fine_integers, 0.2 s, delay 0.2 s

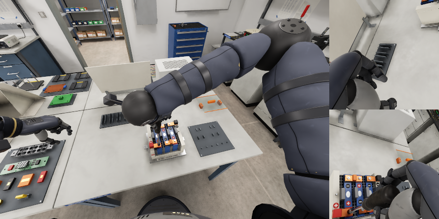R 400 12 303, 1 0 -100, 92 -39 0, 23, tips 13 27 124, 24 65 125, 7 65 125, -11 43 56, -22 42 51. L 390 401 242, 0 0 -100, -82 57 0, 19, tips 15 -23 125, 16 -70 125, 6 -43 74, -10 -40 66, -21 -39 59. Base. Camera 129 -4 675, 67 -4 -74, -5 -100 0
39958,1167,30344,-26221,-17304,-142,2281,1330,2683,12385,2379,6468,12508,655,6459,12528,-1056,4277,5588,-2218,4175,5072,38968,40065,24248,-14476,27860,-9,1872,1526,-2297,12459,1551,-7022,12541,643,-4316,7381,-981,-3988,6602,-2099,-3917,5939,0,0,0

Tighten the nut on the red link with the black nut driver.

39866,1155,30328,-30905,-5803,-65,822,1679,4902,11663,2183,5446,12217,551,5380,12106,-1077,4300,5572,-2149,4190,5134,38957,40059,24270,-14474,27860,-23,1860,1565,-2331,12461,1539,-6991,12539,636,-4368,7386,-987,-3982,6604,-2070,-3920,5943,13,12,1
